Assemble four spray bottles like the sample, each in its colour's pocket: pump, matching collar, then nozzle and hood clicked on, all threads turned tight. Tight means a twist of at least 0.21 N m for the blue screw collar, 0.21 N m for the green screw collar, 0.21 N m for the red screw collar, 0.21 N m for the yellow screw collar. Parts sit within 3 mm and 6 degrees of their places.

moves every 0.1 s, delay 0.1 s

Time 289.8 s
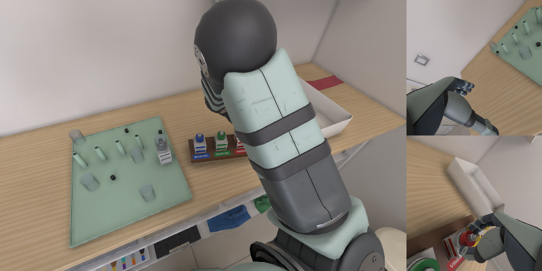C549 R532629361500600499587500549033t513516604i520562606m505562606r492534555e505526302 L373602269501600500554499416081t513510603i518411604m503411605r489410602e436511233 E467548

Rt500510500i500494500m500494500
Rt500499500i499498500m500494500
Rt501505499i499495499m500497499
Rt502516495i498490497m500492496r500500498
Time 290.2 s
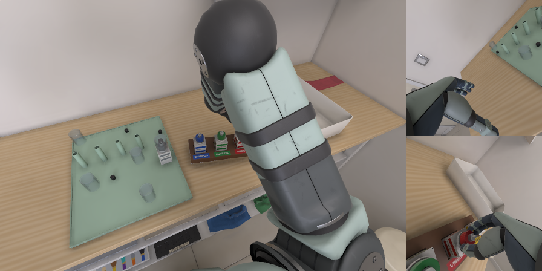C549 R531629361500600500587500549024t512520605i520557606m505556606r492534555e505526301 L373602269501600500554499416081t513510603i518411604m503411605r489410602e436511233 E467548

R501500499501502500500t503527490i498486495m500489494
R501501499501513500500t503529489i498486495m500488494r500500497
R500501499500525500500i498485495m499488495
R500502499499530501500m499487495r500500498
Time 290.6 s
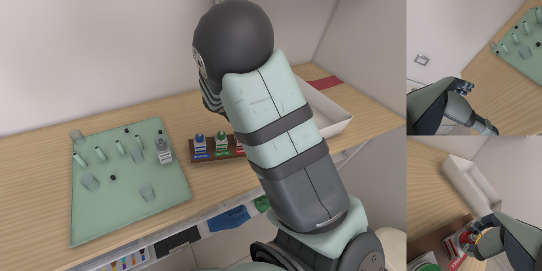C549 R531629361500600501593500538021t512522604i520555605m506555605r492534553e505527302 L373602269501600500554499416081t513510603i518411604m503411605r489410602e435511233 E467548

R500502498499529501500r500500498
R501502498500525500500t508527490m500486494r500500498
R501502498500522500500
R500501497499517501500t513527490m500485494r500500498
